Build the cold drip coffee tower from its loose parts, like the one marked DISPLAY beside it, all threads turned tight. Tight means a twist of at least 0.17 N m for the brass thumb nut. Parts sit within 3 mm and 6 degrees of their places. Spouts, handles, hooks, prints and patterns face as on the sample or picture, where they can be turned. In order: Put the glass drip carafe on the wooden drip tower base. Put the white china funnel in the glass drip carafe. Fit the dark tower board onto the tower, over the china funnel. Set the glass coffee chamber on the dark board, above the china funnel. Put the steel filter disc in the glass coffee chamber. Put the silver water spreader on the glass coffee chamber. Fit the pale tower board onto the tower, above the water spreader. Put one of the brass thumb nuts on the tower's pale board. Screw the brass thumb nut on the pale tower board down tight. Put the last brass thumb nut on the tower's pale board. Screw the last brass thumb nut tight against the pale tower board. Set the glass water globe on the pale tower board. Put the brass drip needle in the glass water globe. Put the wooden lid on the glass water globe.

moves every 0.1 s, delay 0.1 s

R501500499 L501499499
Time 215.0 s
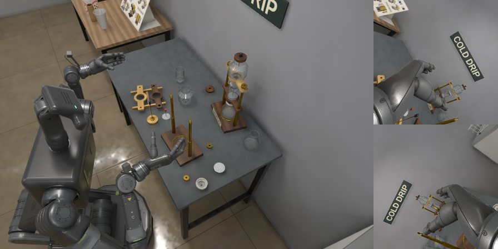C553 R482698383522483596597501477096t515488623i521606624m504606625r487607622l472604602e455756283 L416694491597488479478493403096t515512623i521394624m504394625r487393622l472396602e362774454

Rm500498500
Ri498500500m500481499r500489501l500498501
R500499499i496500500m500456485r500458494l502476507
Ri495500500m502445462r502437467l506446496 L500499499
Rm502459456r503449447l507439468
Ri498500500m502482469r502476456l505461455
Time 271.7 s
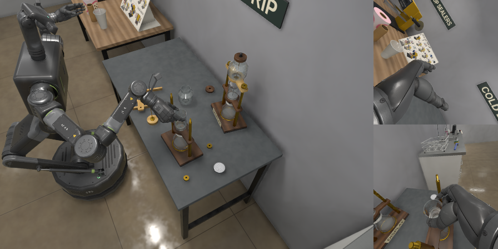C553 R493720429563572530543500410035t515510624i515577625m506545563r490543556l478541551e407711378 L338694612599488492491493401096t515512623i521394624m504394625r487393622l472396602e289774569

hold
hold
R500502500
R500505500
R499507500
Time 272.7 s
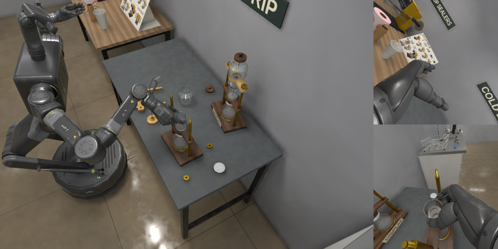C553 R493725429563572530543500410035t515510625i515577625m506545563r490543556l478541551e406712377 L338694612599488492491493401096t515512623i521394624m504394625r487393622l472396602e289774569

Rt500499500i500501500
Rt500498500i500501500
Rt500498500i500502500
Rt500495500i500507500m500500502r500499501l500499501
Rt500495500i500509500m500499506r500499502l501498503
Rt500498500r500498506l501498505
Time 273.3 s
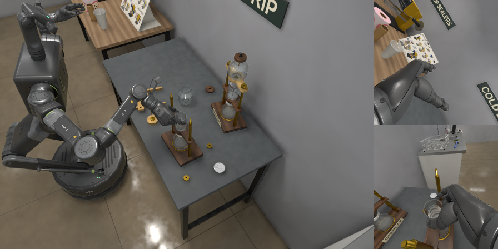C553 R493725429563572530543500410043t515506625i515583626m506545564r490542556l478541552e406713377 L338694612599488492491493401096t515512623i521394624m504394625r487393622l472396602e289774569

Rm500500506r500499504
Rt500501500m500500506r500499507
Rt500501500m500500505l500500502
Rr500499503
Rr500500502l500500502
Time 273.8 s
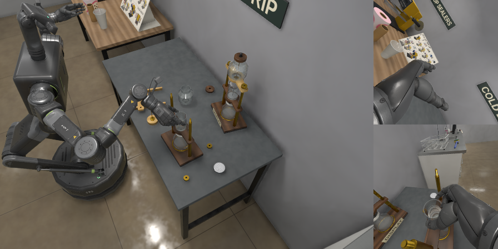C553 R493725429563572530543500410046t515505625i515588626m506544573r490540565l478539557e406713377 L338694612599488492491493401096t515512623i521394624m504394625r487393622l472396602e289774569

Rm500500501
Rl501500502
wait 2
R496495498
R491489496t500502500i500498500
R486482493t500507500i500493500
R482478493500498501500t500511500i500489500
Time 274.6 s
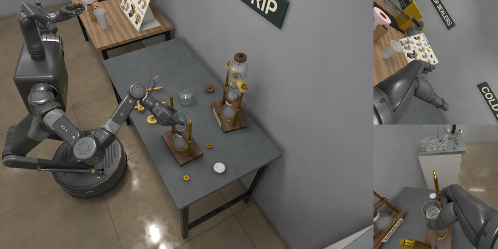C553 R490723428563572530543500410045t515506625i515587626m506544574r490540566l479539559e405712376 L338694612599488492491493401096t515512623i521394624m504394625r487393622l472396602e289774569

R476479496499493503500t500511500i500489500
R473484501498487504500t500510500i500488500e484488484
R472489505497483505500t500509500i500494500
R473493509496482506500t500499500
R474497513495481506500t500504499i500493499m500500499r500500499
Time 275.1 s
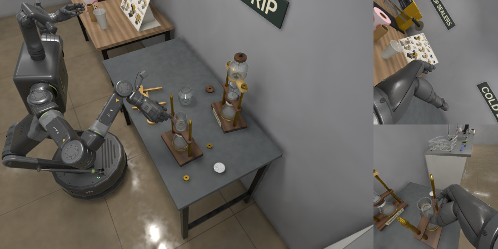C553 R478715428552576538559500419022t515521625i515572626m506544574r490540566l479539559e399707369 L338694612599488492491493401096t515512623i521394624m504394625r487393622l472396602e289774569

R476499516495481505500t500501500i500498500m499500500r500499500
R479502519495482505500t500505499i500495499m500500499r500500499
R482504520495482505500t501512498i501489497m500500498r500500498l500500498
R484506522495481505500t500501500i500501500m500500501r500501500l500500501
R486507523495481504500r500500501l500500501
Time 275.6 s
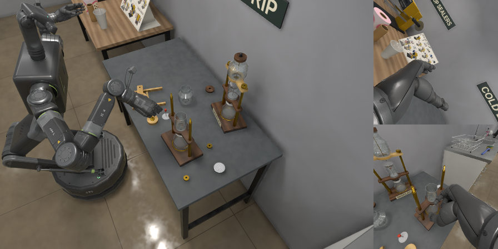C553 R466716437532584544581500442010t516528623i516563624m506543573r490540565l479539559e395706366 L338694612599488492491493401096t515512623i521394624m504394625r487393622l472396602e289774569

R488509525494482503500r500500501l500500501
R491510526494482503500
R494511526493482503500
R496511526493482503500e512500510
R498511526494482502500e512499511
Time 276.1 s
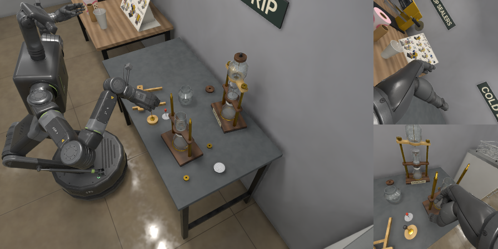C553 R460721449513590542596500470018t515524624i516569625m506544575r490540566l478539560e398707369 L338694612599488492491493401096t515512623i521394624m504394625r487393622l472396602e289774569

R500511525494481501500
R502511524493482501500
R504512524493482500500
R506512524493482500500
R507512522493482500500
